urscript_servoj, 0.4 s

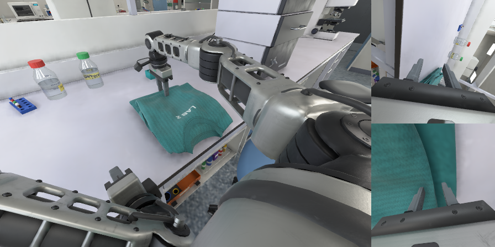R joints 91 34 -93 33 88 -87 95, 605 -413 65, 4 -8 -100, 99 -10 5, 43. L joints 97 -18 -114 123 42 -115 52, 321 -69 73, 89 -3 -45, 45 1 89, 49. Torso joints 415. Base. Head -45 41. Camera 100 -59 396, 54 -53 -66, -70 -71 0
servoj([1.5925, 0.5930, -1.6205, 0.5795, 1.5314, -1.5191, 1.6637]) # right
rq_move(155) # right
servoj([1.7012, -0.3163, -1.9924, 2.1512, 0.7286, -1.9988, 0.9054]) # left
rq_move(141) # left
set_torso([0.415])
set_base([0.000, 0.000, 0.0000])
set_head([-0.7784, 0.7199])

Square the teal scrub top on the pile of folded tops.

servoj([1.5725, 0.5951, -1.6163, 0.5826, 1.5280, -1.5006, 1.6661]) # right
servoj([1.7012, -0.3162, -1.9925, 2.1502, 0.7286, -1.9977, 0.9046]) # left
set_base([0.000, 0.000, -0.0003])
